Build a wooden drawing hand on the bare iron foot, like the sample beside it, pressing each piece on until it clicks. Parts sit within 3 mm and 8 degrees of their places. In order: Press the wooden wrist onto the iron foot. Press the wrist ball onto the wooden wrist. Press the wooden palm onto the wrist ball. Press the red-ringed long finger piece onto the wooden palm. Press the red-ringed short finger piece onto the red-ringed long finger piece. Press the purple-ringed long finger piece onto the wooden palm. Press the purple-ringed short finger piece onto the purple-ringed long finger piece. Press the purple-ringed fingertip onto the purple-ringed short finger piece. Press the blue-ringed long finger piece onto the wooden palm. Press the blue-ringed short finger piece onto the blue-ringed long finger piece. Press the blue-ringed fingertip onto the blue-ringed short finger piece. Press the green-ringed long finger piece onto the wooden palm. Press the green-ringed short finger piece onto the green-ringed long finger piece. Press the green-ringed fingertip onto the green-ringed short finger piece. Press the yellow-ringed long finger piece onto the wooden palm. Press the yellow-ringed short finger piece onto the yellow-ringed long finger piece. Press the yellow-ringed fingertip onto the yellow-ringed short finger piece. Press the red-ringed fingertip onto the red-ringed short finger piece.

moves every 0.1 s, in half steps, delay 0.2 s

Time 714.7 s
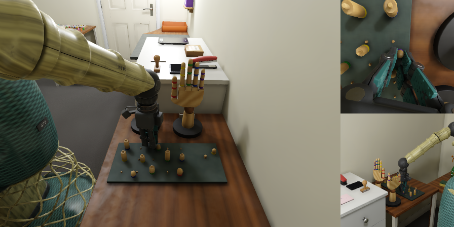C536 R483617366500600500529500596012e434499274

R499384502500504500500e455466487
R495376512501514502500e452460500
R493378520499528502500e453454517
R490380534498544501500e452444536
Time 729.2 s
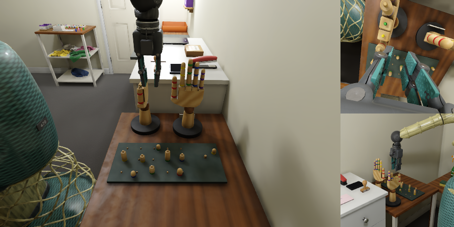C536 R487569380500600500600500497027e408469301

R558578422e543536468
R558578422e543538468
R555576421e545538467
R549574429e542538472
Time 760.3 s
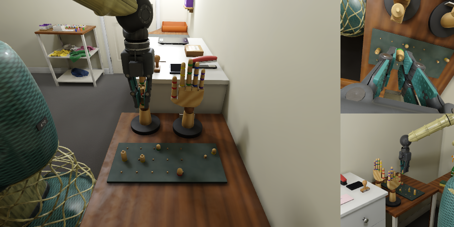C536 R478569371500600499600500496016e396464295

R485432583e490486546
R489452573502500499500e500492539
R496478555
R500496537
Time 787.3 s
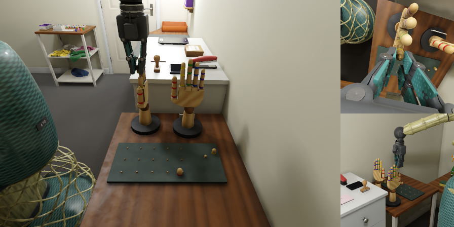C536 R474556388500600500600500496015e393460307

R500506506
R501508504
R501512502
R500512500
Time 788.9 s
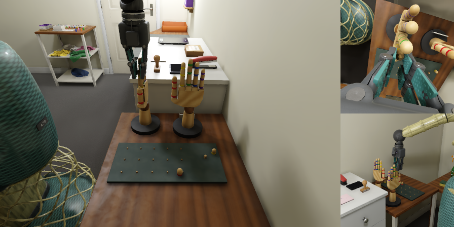C536 R474560389500600500600500496015e394461309

hold
R500500500500500500510
hold
hold
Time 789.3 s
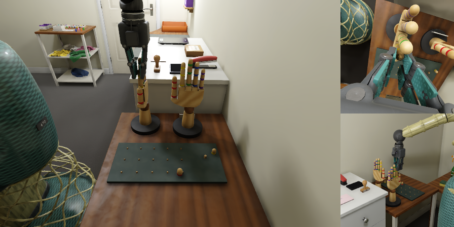C536 R474560389500600500600500496017e394461308

hold
R498498501
R499488496
R500474492
R502458483
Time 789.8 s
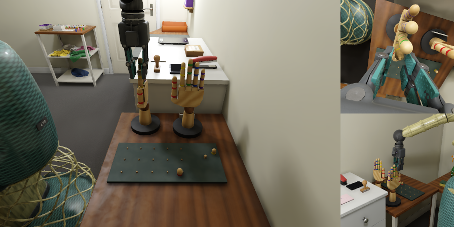C536 R474560388501600500600500496025e394461308

R508452475498500501503
R522478465
R538514457e524514473
R556548446
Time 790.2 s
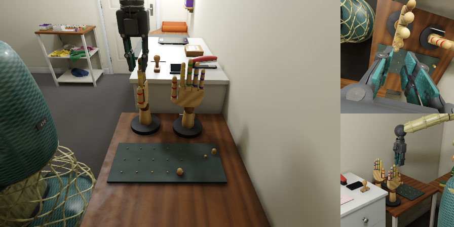C536 R476552383501600500600499497028e391460305

R566566437
R568574436
R570576438e561534473
R575578440
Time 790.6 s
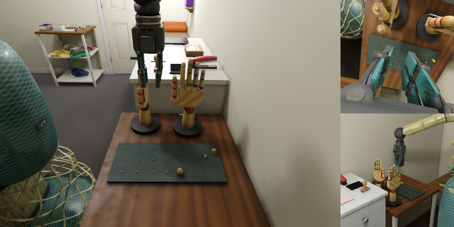C536 R490564371500600500600500496028e401465300

R581580447
R585578463e574544499
R588576472e580550503
R594578479e582556511
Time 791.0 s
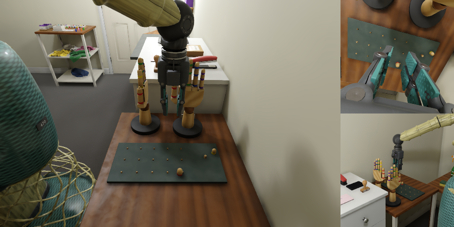C536 R507581360500600500600500496028e417474297

R596578487
R595576493
R592574494e578566520
R579572493
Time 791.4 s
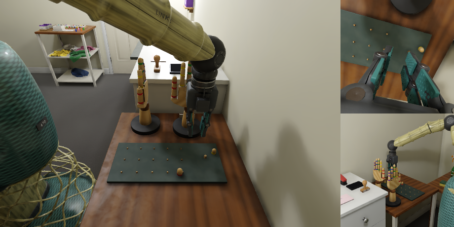C536 R527597357499600500600501496028e434487301

R561568496
R535550501
R515532502
R504514501
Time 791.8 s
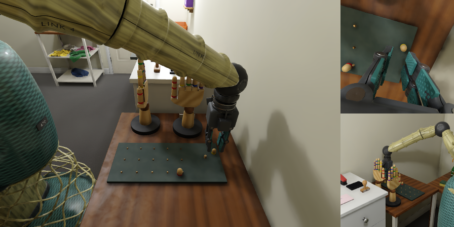C536 R540612356499600500600501496028e446499304

hold
hold
hold
hold
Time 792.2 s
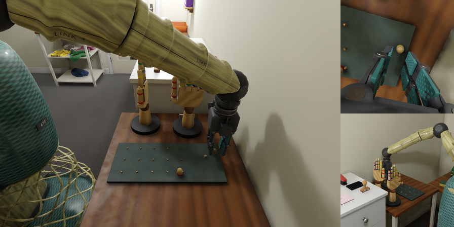C536 R541614356500600500600500496028e447500305

hold
R501506502
R501512502
R502522501
R502526501e512516497
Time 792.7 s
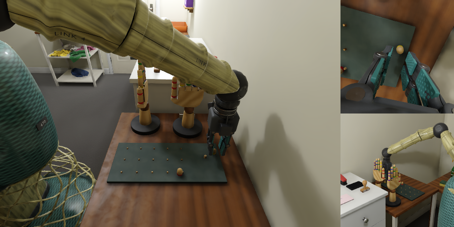C536 R541615356500600500600500496028e448500305

R501522502
R500516500
R498508501
hold
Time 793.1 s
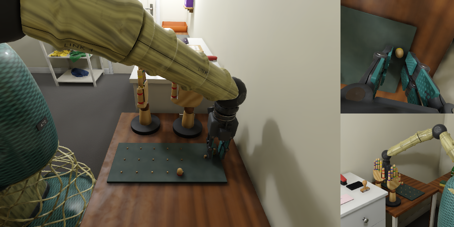C536 R542619356500600500600500496028e450503305

hold
R501498502500500500472
hold
R500500500
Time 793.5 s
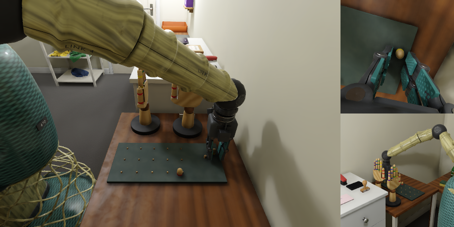C536 R541620356500600500600500496028e450503305

hold
hold
hold
R498488501
R497472503
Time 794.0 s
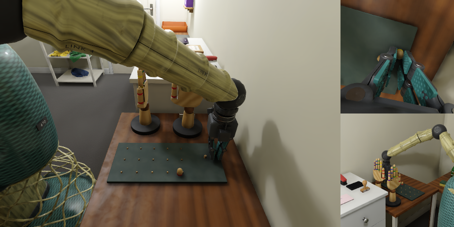C536 R541620356500600500600500496014e450503305

R485446506
R472424510e464458491
R449408518e449446487
R432406523
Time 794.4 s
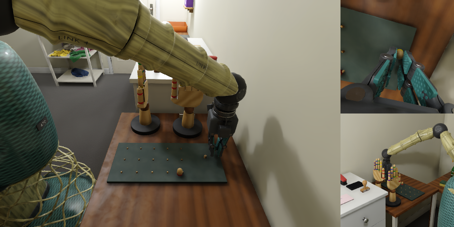C536 R539612357500600500600500496014e445497304

R422406527
R421406530e430438492
R420406528
R420408528
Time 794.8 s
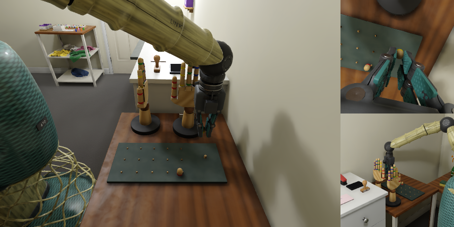C536 R525592362501600500600499496014e430482303

R419406530e428452493
R419406530
R420408526
R420408528e428462494
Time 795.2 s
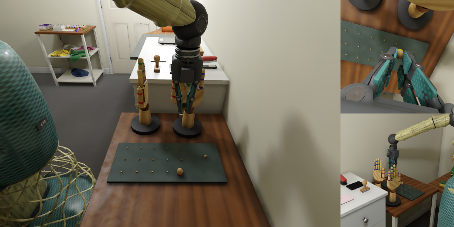C536 R508572367501600499600499496014e413471301

R423414531e434470493
R428424532
R436450538
R444474546
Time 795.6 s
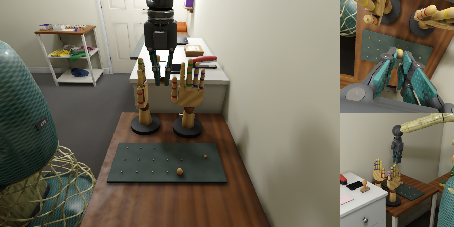C536 R493555372501600500600499497014e401465300

R451494548e480488518
R455504549
R463504539
R474502528
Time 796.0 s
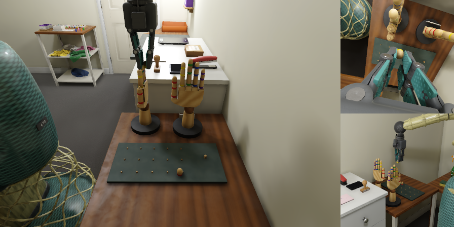C536 R479548382501600499600499496014e391460305

R489502513
hold
hold
hold
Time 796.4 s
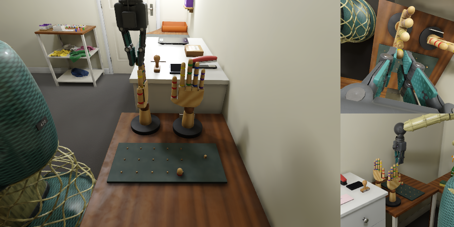C536 R474549387500600499600500496014e390459307

R499500502
R500502506
R500504508
R501506510
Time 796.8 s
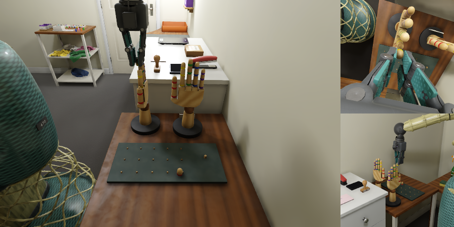C536 R474549387500600500600500496014e390459307

R500506508
R501508504
R501510502
R500510500
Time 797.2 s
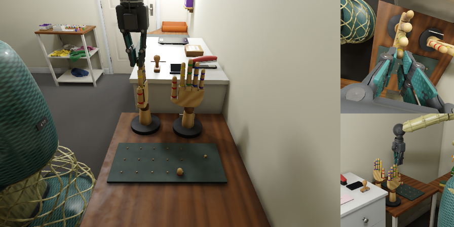C536 R474550389500600500600500496014e391459309

R500510500
R500510500
R500512500
R501512502e509504494
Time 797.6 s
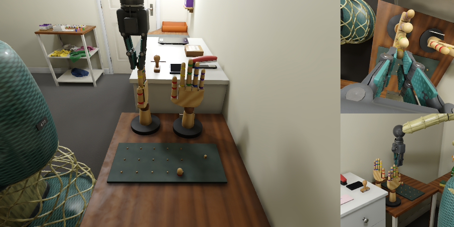C536 R474553389500600500600500496014e391460309

R499512502e509504494
R500516500e508502498
R500522500e507502502
R501526502e508504506
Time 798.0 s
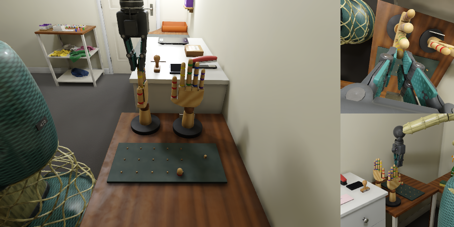C536 R474554389501600500600499496014e392460308

R502500501500500500500
hold
R500500500498500501500
hold
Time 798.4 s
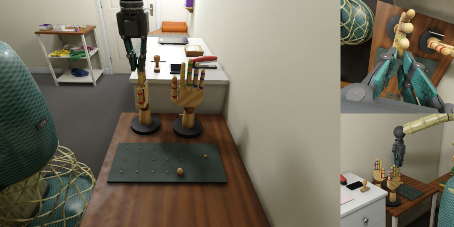C536 R475554389501600501600499496014e392460308

hold
hold
R500500500501500502511
hold
hold
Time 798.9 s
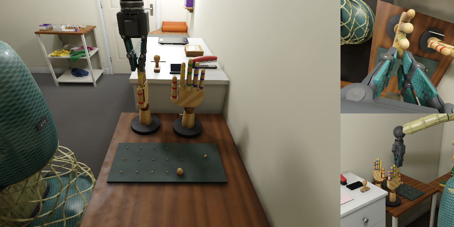C536 R474554389501600500600500496014e392460308

hold
R498496501
R498488494
R500474484
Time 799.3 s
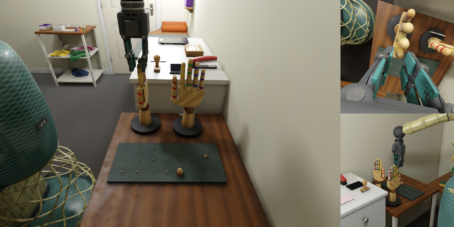C536 R474554389500600501600500496025e392460308

R500458469e484496473
R505456457498498501505e495504452
R515488448e509512450
R528530443e520516459
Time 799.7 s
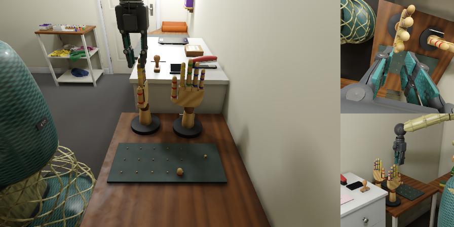C536 R475547384500600501600500497025e390460302

R540566440e530520465
R547586436e539524467
R552596430e545528467
R550596431e546530469
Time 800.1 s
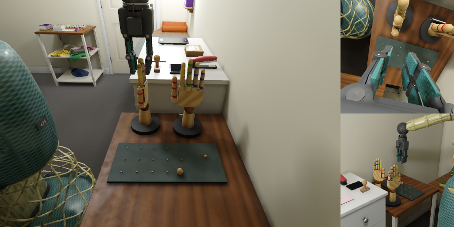C536 R481555372500600500600500497030e397465293

R548596431e546532469
R548596431e548534471
R550596431e549536472
R552596430e549538474
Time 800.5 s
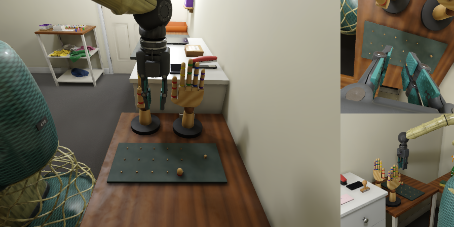C536 R491573359499600500600501497030e405470288

R550596431e549540474
R548594433e550542476
R541588443e547540481
R532578456e540534487
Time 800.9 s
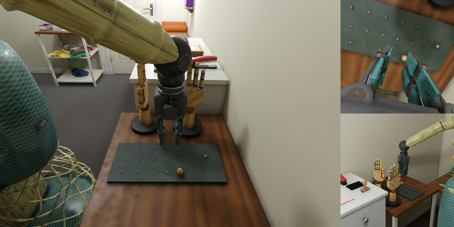C536 R503597342499600500600501497030e419481281

R519556476e528524495
R508536490e516514500
R501514498
hold
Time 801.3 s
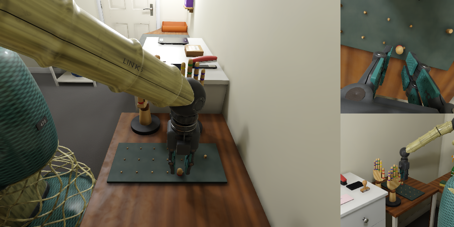C536 R509612334499600500600501497030e426487279

hold
R498512501e498512501
R498526501e502516501
R498530501e509514504
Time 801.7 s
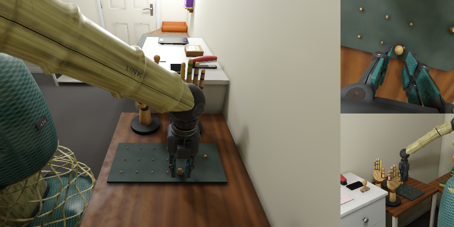C536 R509613334500600500600500497030e426487280

R501524502e511506503
R499516502
hold
hold
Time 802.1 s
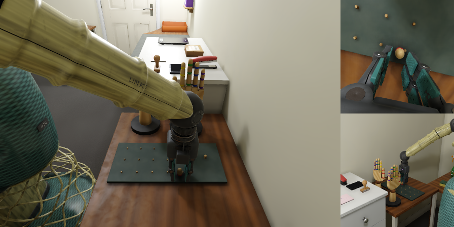C536 R509619334500600500600500497030e428490280

R500498500500502500470
hold
hold
hold
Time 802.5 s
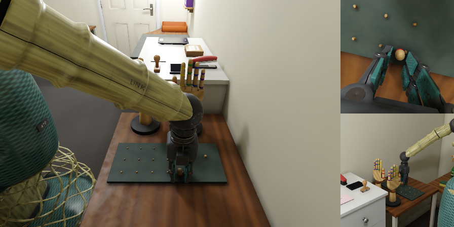C536 R509619334500600500600500496025e428490281

hold
hold
R498488501
R497474503
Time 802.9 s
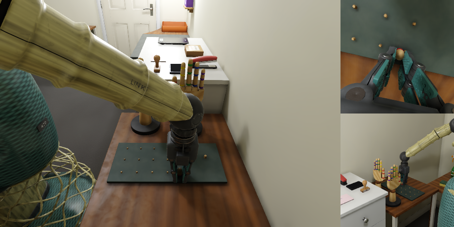C536 R509619334500600500600500496016e428490281

R492452510
R483436521e467474499
R467424540e458464505
R455418556e452458515
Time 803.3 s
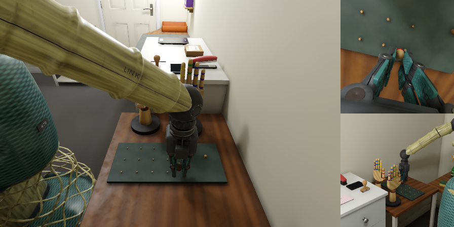C536 R507610336500600500600500496016e423486280

R449418565500500500500e450456522
R446420568e450458524
R445422566e450462524
R443422567e450464524
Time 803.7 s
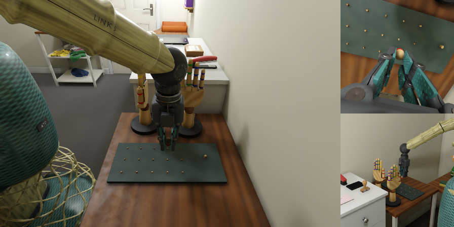C536 R498595347501600500600499496016e415479284

R444420569e452466523
R445420566e453468525
R445424566e455472525
R447426566e457476526
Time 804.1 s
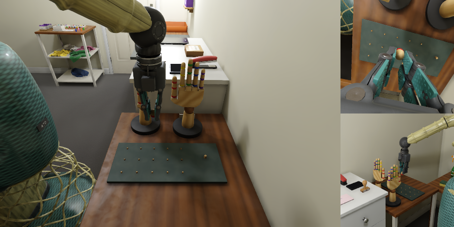C536 R484576363501600500600499496016e401469290

R457440563e468480529
R469460560e483486529
R484484548
R494498533
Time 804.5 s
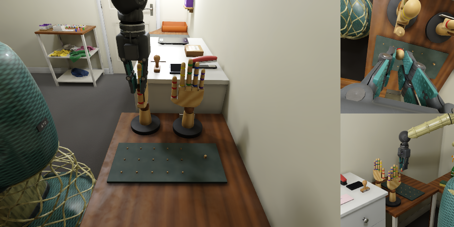C536 R475563376500600500600500496016e394464297

R500502515
hold
hold
hold
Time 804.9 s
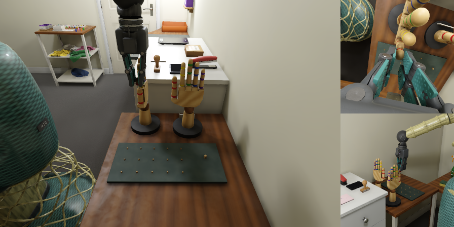C536 R474563380500600500600500496016e394464300

hold
R499502502
R500504506
R502504508
R503504510
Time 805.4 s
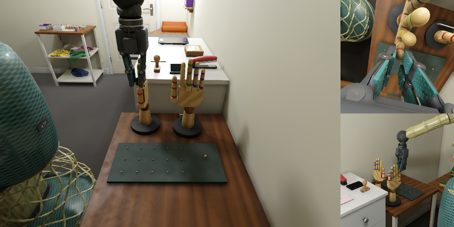C536 R474563381500600500600500496016e394464300

R500506506
R499510504
R501510502
R500512500
